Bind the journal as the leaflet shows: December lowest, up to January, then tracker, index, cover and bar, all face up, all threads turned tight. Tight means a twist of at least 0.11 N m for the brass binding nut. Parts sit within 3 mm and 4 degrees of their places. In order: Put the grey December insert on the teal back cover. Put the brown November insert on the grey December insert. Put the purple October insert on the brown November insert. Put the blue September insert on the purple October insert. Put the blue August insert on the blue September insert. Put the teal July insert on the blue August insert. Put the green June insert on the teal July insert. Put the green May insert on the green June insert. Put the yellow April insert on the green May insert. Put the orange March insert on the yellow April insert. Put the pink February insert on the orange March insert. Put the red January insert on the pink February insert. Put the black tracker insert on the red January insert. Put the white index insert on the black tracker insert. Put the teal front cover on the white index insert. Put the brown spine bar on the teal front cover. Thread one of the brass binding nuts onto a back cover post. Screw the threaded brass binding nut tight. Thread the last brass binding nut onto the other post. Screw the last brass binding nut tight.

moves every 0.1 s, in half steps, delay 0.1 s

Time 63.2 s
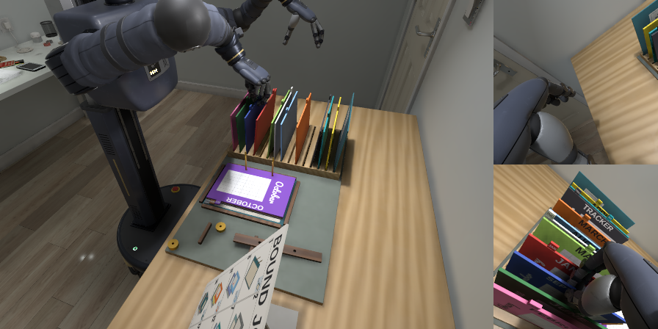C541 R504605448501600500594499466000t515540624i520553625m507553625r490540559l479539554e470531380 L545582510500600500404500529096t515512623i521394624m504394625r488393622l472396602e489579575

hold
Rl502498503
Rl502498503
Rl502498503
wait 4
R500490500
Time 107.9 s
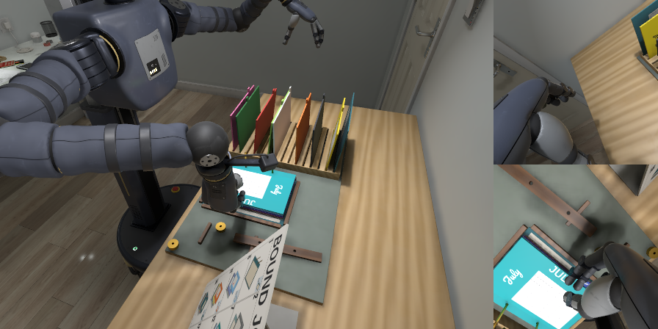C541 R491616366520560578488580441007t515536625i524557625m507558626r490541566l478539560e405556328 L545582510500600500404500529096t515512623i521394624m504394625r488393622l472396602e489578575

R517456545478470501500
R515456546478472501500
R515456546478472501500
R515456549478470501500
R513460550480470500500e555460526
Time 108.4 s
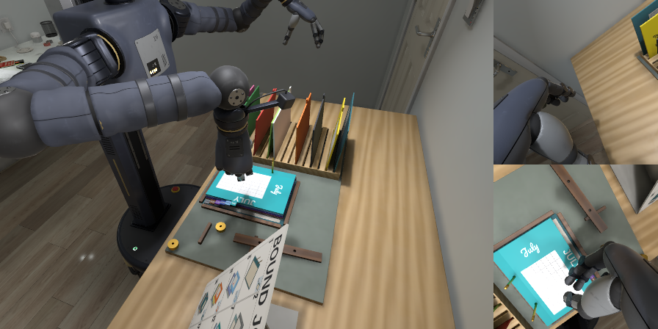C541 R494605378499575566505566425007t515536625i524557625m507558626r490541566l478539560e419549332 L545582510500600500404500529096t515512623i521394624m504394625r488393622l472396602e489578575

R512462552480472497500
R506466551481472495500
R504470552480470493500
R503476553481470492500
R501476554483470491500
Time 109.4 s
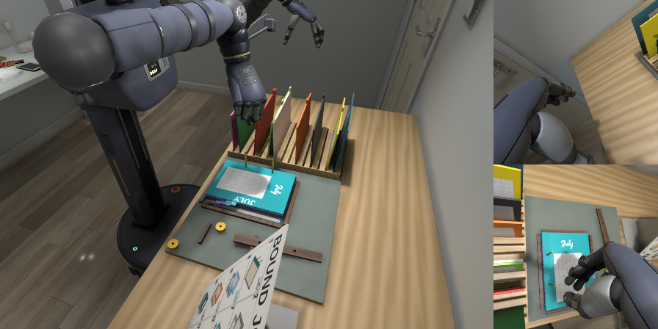C541 R496590405484594528555533423007t515536625i524557625m507558626r490541566l478539560e441531347 L545582510500600500404500529096t515512623i521394624m504394625r488393622l472396602e489579575

R499484558484470489500
R500494566486470488500
R501504574488470487500
R499514581490470487500e544482557
R499520584492468486500
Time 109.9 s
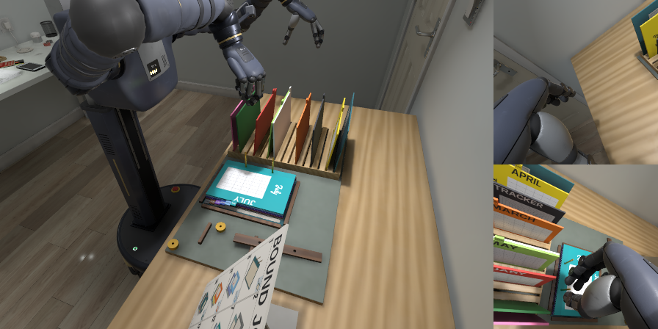C541 R497588421489599510577515439007t515536625i524557625m507558626r490541566l478539560e451524358 L545582510500600500404500529096t515512623i521394624m504394625r488393622l472396602e490579575

R499522584492468486500
R500522583493470488500
R502524572494476489500
R504524558497482492500
R502520536499490496500
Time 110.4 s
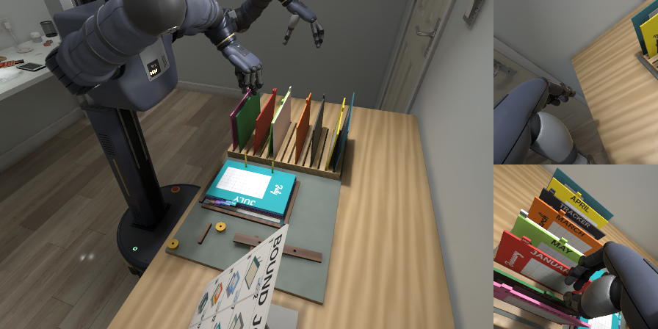C541 R497593443499600501592502462007t515536625i524557625m507558626r490541566l478539560e462523375 L545582510500600500404500529096t515512623i521394624m504394625r488393622l472396602e490579575

R503514518e510500520
R502506506
hold
hold
R499500498
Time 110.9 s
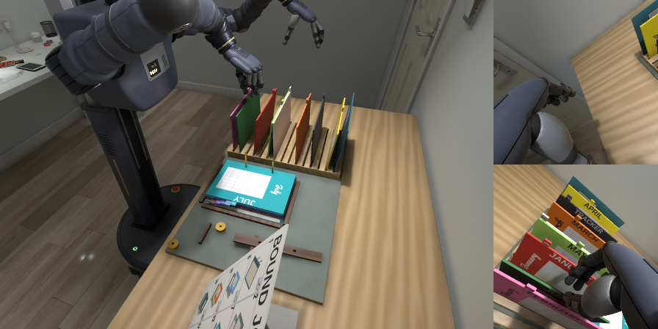C541 R498597448500600500594500466007t515536625i524557625m507558626r490541566l478539560e466523380 L545582510500600500404500529096t515512623i521394624m504394625r488393622l472396602e489579575

R499502498
R499508498
R499514498498498501500
R499518498
R499518498
R499516498
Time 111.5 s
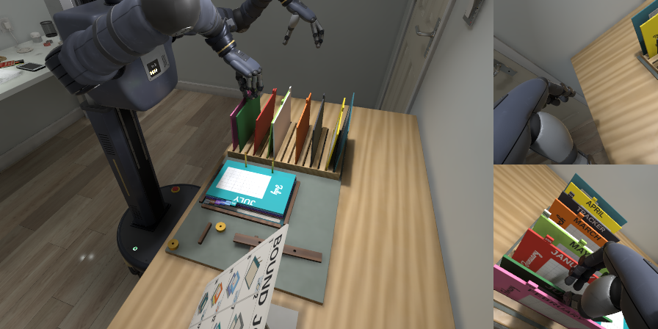C541 R498599448500600500594500466007t515536625i524557625m507558626r490541566l478539560e466525380 L545582510500600500404500529096t515512623i521394624m504394625r488393622l472396602e489579575

R500512500
R502512499
R504512499
R504512499
R502512499
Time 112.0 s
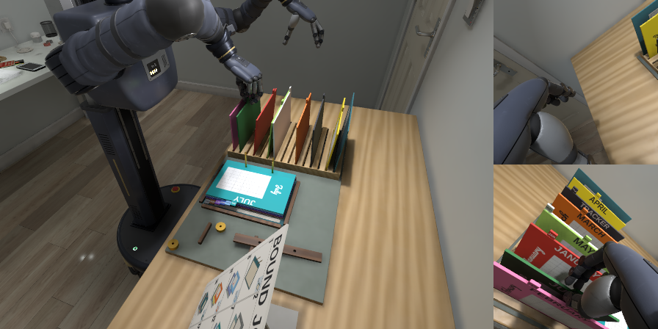C541 R498603448500600500594500466007t515536625i524557625m507558626r490541566l478539560e468527380 L545582510500600500404500529096t515512623i521394624m504394625r488393622l472396602e489579575

hold
hold
hold
Rt500505500i500495500m500494500
hold
Rt499505500i500494500m499494500
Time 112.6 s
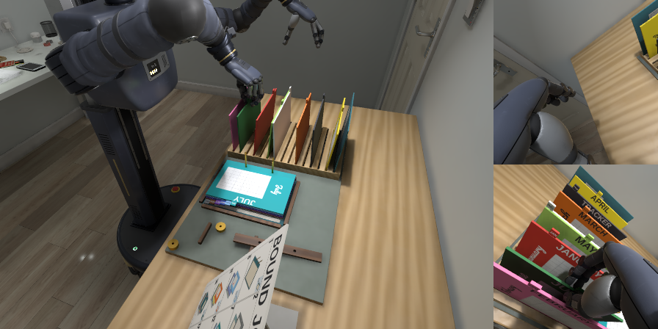C541 R498605447500600500594500466007t515536625i524557625m507558626r490541566l478539560e468528381 L545582510500600500404500529096t515512623i521394624m504394625r488393622l472396602e489579575

Rt500507498i499497499m499496498r500500499
Rt502521491i497491496m499491494r500500497l501501498
Rt504534482i496486492m499485490
Rt505535480i496483491m498483489r500500497l501501497
Ri496482492r500500497
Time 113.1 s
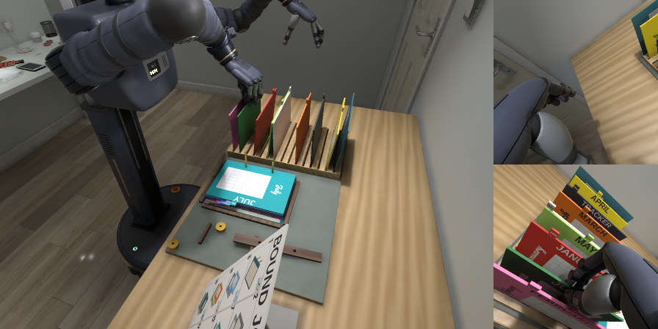C541 R498605447500600500594500466000t515540624i523553625m506553625r490541564l479539558e468528381 L545582510500600500404500529096t515512623i521394624m504394625r488393622l472396602e489579575

Rt506534482m500482490r500500497l500500498
Rm498483490r500500497l500500498
Rt505534482r500500497l500500498
Rl502498502
hold
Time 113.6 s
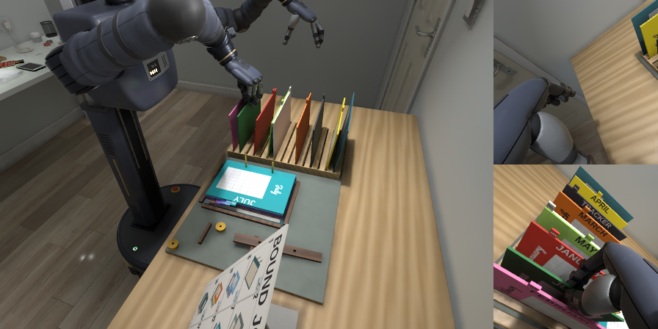C541 R498605447500600500594500466000t515540624i521553625m507553625r490541559l479540554e468528381 L545582510500600500404500529096t515512623i521394624m504394625r488393622l472396602e489579575

Rl502498503
Rl502498503
Rl502498503
Rl502498503
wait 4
R500492500
R500482500
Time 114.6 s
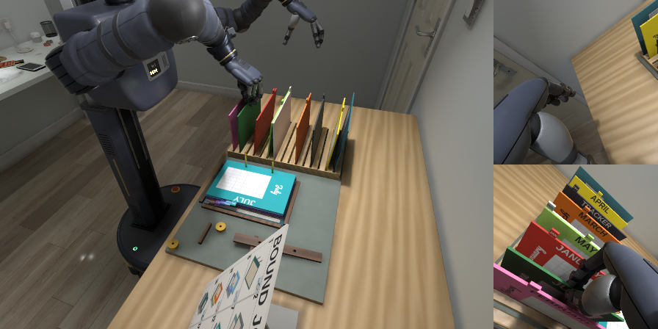C541 R498605447500600500594500466000t515540624i521553625m507553625r490541559l481535560e468528381 L545582510500600500404500529096t515512623i521394624m504394625r488393622l472396602e489579575

R500464500
R497446500
R497422500e471458492
R498404501e466452491
R500392500e463452491
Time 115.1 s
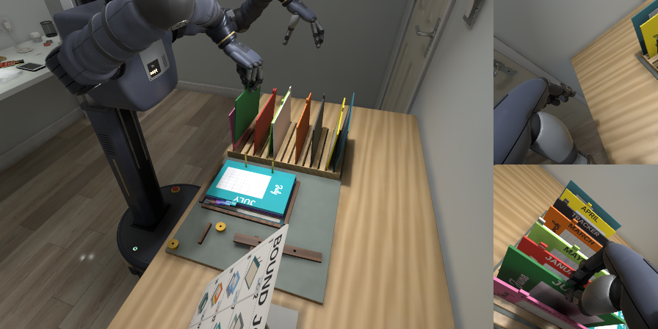C541 R498590447500600500594500466000t515540624i521553626m507553625r490541559l481535560e464522379 L545582510500600500404500529096t515512623i521394624m504394625r488393622l472396602e489579575

R500390500
R500390500
R500396497
R499414486502506503500
R498438471504512509500
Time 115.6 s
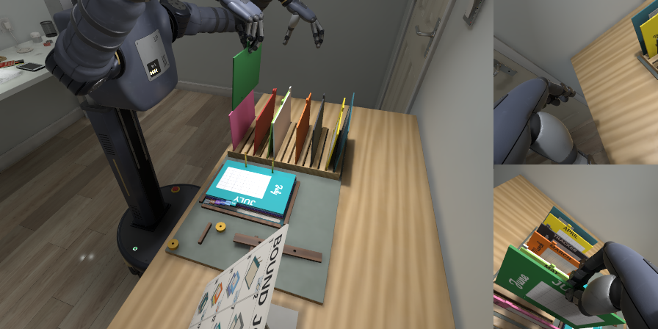C541 R498562447500600500594500466000t515540624i521553626m507553625r490541559l481535560e455511377 L545582510500600500404500529096t515512623i521394624m504394625r488393622l472396602e489579575

R498468454505518514500e478496474
R498492438508524517500e481506465
R497506430510528520500e483518455
R497514427511528522500e484524452
R497516427513530520500
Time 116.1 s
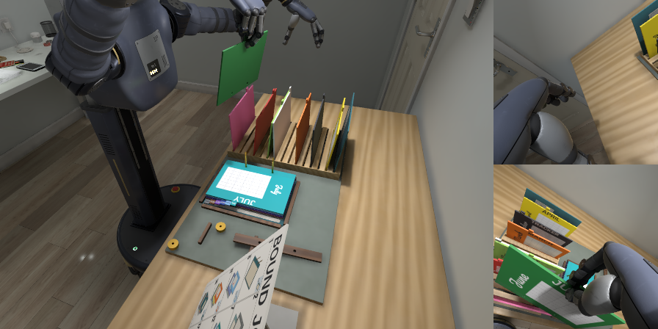C541 R497557433486599509584517448000t515540624i521553626m507553625r490541559l481535560e449511369 L545582510500600500404500529096t515512623i521394624m504394625r488393622l472396602e489579575

R497516427515530519500
R496518428515528519500
R496520428515528516500
R496520428516528515500
R496520428516528515500
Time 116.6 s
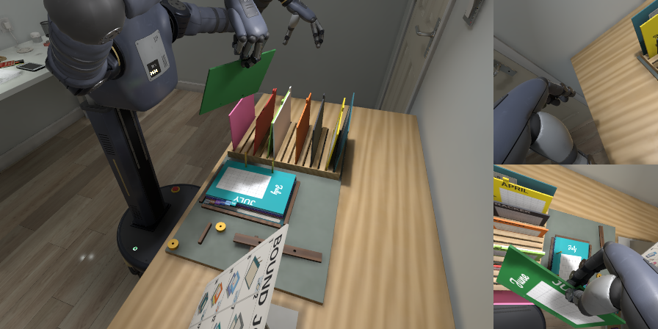C541 R495561414475593528563538432000t515540624i521553626m507553625r490541559l481535560e444520355 L545582510500600500404500529096t515512623i521394624m504394625r488393622l472396602e490579575

R494518426518528514500e463530455
R493516428518528514500e460530457
R493516428520528513500e460532460
R493518428520528513500
R493524428520528510500
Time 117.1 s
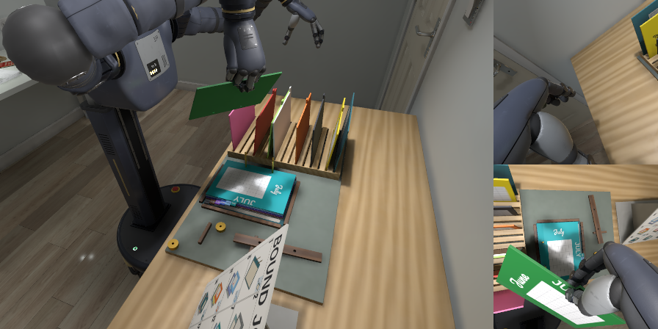C541 R494566395474582551538557428000t515540624i521553626m507553625r490541559l481535560e434529343 L545582510500600500404500529096t515512623i521394624m504394625r488393622l472396602e489579575

R493532428522528509500
R492544426522528509500
R492552426522528506500
R491552429521528504500
R492546430522528503500
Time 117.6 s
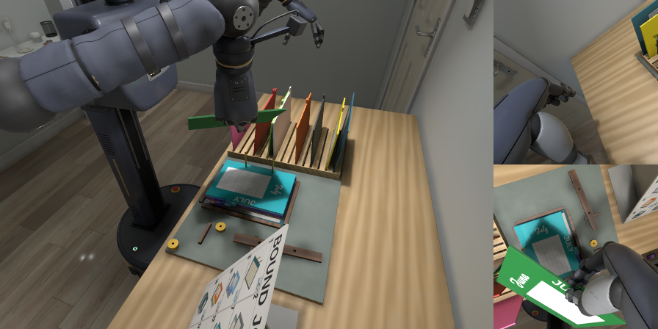C541 R492576376485567572515574434000t515540624i521553626m507553625r490541559l481535560e422541334 L545582510500600500404500529096t515512623i521394624m504394625r488393622l472396602e489578575

R492542436522528503500
R491542442524528502500e455528487
R493542460523528500500
R494540479522528499500
R496542491523528497500
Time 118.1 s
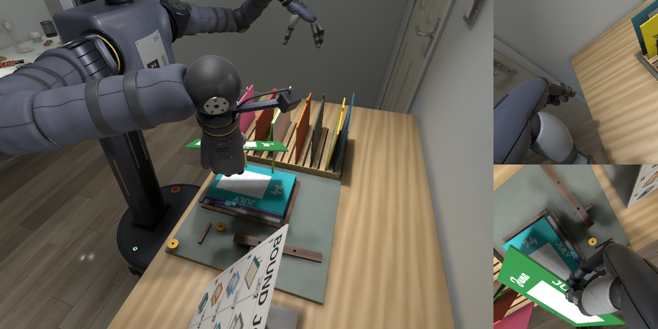C541 R491588362505550586498587450000t515540624i521553626m507553625r490541559l481535560e409550329 L545582510500600500404500529096t515512623i521394624m504394625r488393622l472396602e489579575

R495544496523528497500
R494548499524528495500
R496550501525526493500
R496554501525520493500
R497556500525512493500
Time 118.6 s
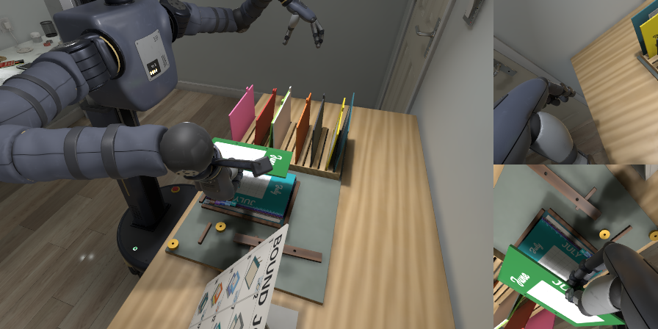C541 R490600362529529591492596472000t515540624i521553626m507553625r490541559l481535560e398558328 L545582510500600500404500529096t515512623i521394624m504394625r488393622l472396602e489579575

R499548498522506493500
R500534497515502494500
R500516500508500497500
hold
hold
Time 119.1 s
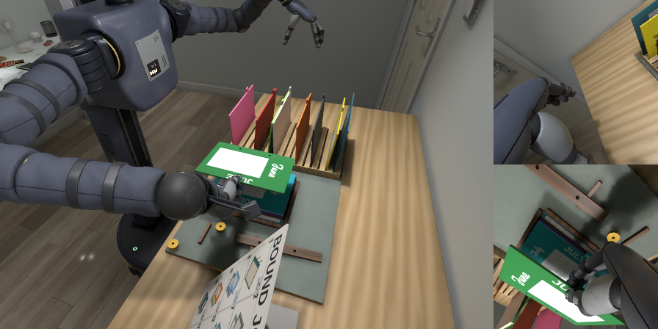C541 R491608362534514593496599487000t515540624i521553626m507553625r490541559l481535560e396562328 L545582510500600500404500529096t515512623i521394624m504394625r488393622l472396602e489579575

hold
hold
R500506507500502497500
R502512516498504494500
R503518523497504492500
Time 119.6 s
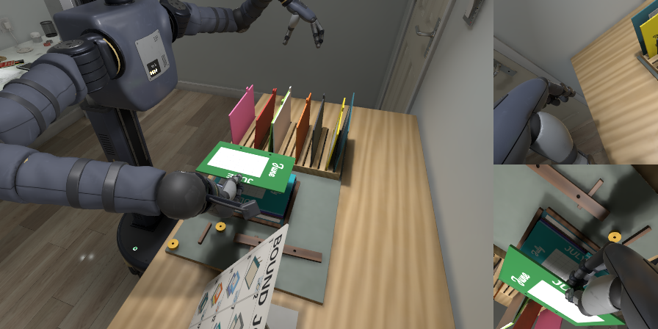C541 R491609363535514593497599486000t515540624i521553626m507553625r490541559l481535560e395562328 L545582510500600500404500529096t515512623i521394624m504394625r488393622l472396602e489579575

R505520526498504494500
R505516524
R506514518
R504514512
R501516504
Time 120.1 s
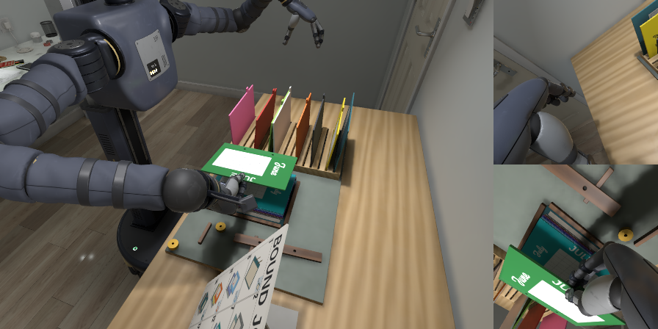C541 R492614369537514592500599485000t515540624i521553626m507553625r490541559l481535560e395563328 L545582510500600500404500529096t515512623i521394624m504394625r488393622l472396602e489579575

R500516500
R500516500
R501514502
R501510502
R500504500
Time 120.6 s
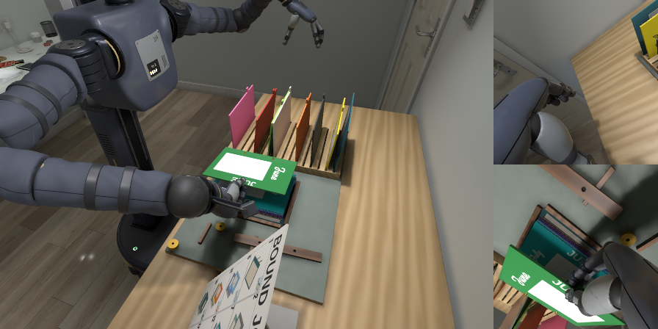C541 R493618369537514592500599485000t515540624i521553626m507553625r490541559l481535560e396564328 L545582510500600500404500529096t515512623i521394624m504394625r488393622l472396602e489579575

hold
hold
R500500503497500500500t502518493i499491497m499491496l500500501
R502500506494500502500t500501500i500499500m500499500l500501500
R503504508490498507500t500499500i500501500m500501500l501500500e514490499
R503510508484498512500t500498500i500503500m500503500l501500500e520486497
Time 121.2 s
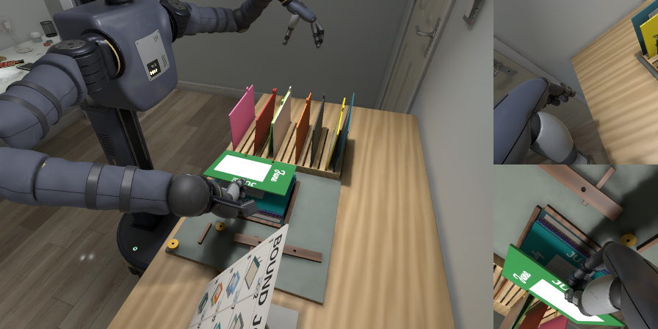C541 R493619370537516591499598483000t515539624i521554626m508553625r490541559l481535560e397564328 L545582510500600500404500529096t515512623i521394624m504394625r488393622l472396602e489579575

R501516504476498515500t500498499i499503499m500503499
R501520502472498516500
R500522500475498514500t500500499m500502500
R500522497477498510500t499500500i501501500m499502500r500500502l500501500
R499520496479500509500m499501500r500500504l499502499
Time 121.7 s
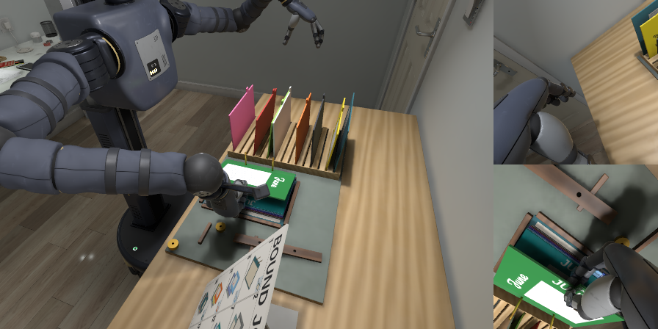C541 R493624370532539587487592464006t515536624i521557625m508557625r490541559l481535560e403561328 L545582510500600500404500529096t515512623i521394624m504394625r488393622l472396602e489578575

R498518494480500507500t500499501i502500500l499503500
R494514489486500505500i502500500r500500504l499502499
R494508485492500503500l500501500
R491504479l500501500
R491500474
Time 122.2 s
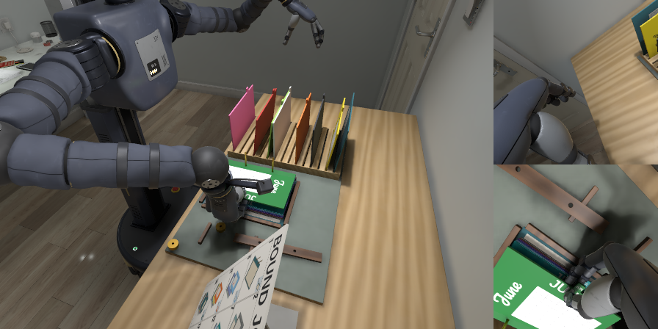C541 R492629368529553580482585451008t515536625i523558626m507559625r491541564l479537560e405560328 L545582510500600500404500529096t515512623i521394624m504394625r488393622l472396602e489578575

R491498474
R491494479m500499500
R494478485
R496464488
R497460492r500500501
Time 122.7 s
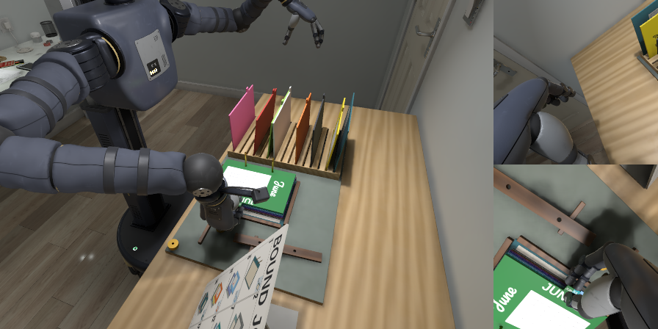C541 R490627362529553580482585450008t515536625i523558625m507558625r491541565l479538560e402560328 L545582510500600500404500529096t515512623i521394624m504394625r488393622l472396602e489578575

R499466496l500501500
R499482498
R500494500
hold
hold
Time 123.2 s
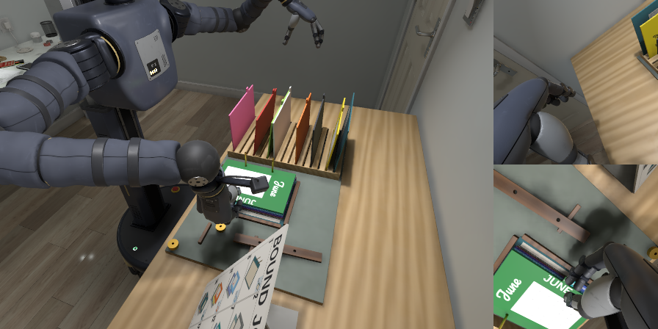C541 R489620360529553580482585450007t515536625i523558625m507558625r491541565l479539560e400559328 L545582510500600500404500529096t515512623i521394624m504394625r488393622l472396602e489578575

R502494506496496501500
R505486514493490500500
R509474526487484500500
R512466539483478501500e532476503
R514462545480472503500e548470506
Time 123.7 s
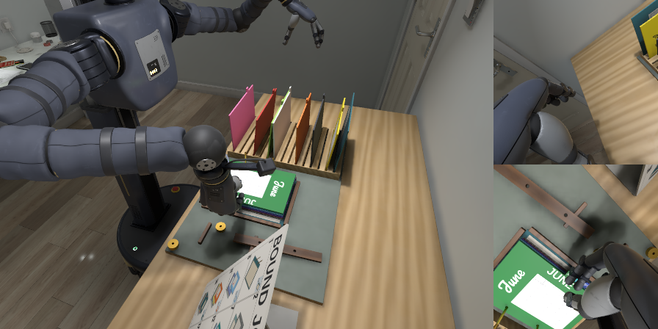C541 R490616364522558578487581443007t515536625i523558625m507558625r491541565l479539560e403558328 L545582510500600500404500529096t515512623i521394624m504394625r488393622l472396602e489578575

R515460546478470501500e549470508
R516458548478472501500
R516456548478472501500
R514460548478470501500
R515460549478470501500
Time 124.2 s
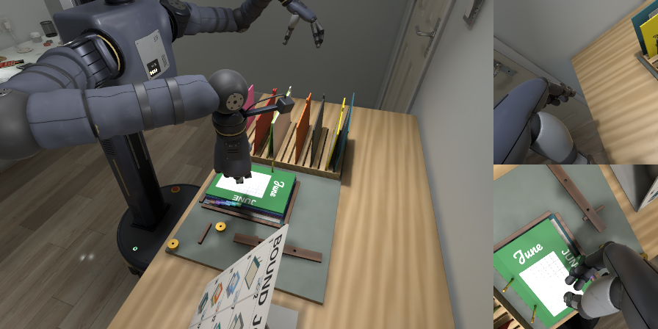C541 R494606376501574568503568426007t515536625i523558625m507558625r491541565l479539560e416550331 L545582510500600500404500529096t515512623i521394624m504394625r488393622l472396602e489578575

R515460549480472500500
R516462548479472499500
R519468548481470495500e547462529
R519472548482470493500
R519474548483470491500
